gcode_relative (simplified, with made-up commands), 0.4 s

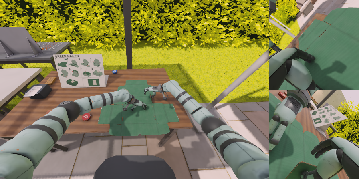R 576 -112 69, 11 21 -97, 43 87 24, 45, tips 12 10 104, 18 68 105, 3 68 105. L 480 -31 13, 1 -3 -100, -12 99 -3, 81, tips 13 10 102, 18 -88 105, 4 -91 105. Base. Head 0 42. Camera 112 1 621, 69 0 -72, 0 -100 0

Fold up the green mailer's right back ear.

T1 G91 G1 X-1.0 Y32.6 Z-35.7 A0.0 B0.0 C0.0 S44.5
T1 M100 (thumb) 0.8 0.4 1.0
T2 G91 G1 X0.1 Y0.4 Z0.0 A0.0 B0.0 C0.0 S71.9
T2 M100 (thumb) -0.6 -1.3 0.3
T2 M100 (middle) -1.0 -0.3 0.7
